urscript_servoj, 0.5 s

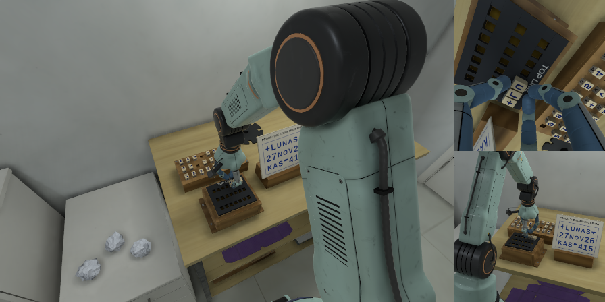R joints 1 21 112 0 37 -2, 444 -9 114, 3 0 -100, 100 1 3, 18, tips 0 -35 147, 7 3 146, -7 3 146. Torso joints 275. Base. Camera 46 177 705, 63 -28 -73, -41 -91 0
servoj([0.0187, 0.3671, 1.9563, 0.0025, 0.6460, -0.0333])
rq_move(223)
set_thumb([0.000, -0.035, 0.147])
set_index([0.007, 0.003, 0.146])
set_middle([-0.007, 0.003, 0.146])
set_torso([0.275])
set_base([0.000, 0.000, 0.0000])

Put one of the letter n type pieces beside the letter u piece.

servoj([0.0243, 0.4821, 1.6877, 0.0056, 0.7787, -0.0408])
rq_move(226)
set_thumb([0.000, -0.036, 0.146])
set_index([0.006, 0.003, 0.145])
set_middle([-0.006, 0.003, 0.145])
set_base([0.000, 0.000, 0.0001])
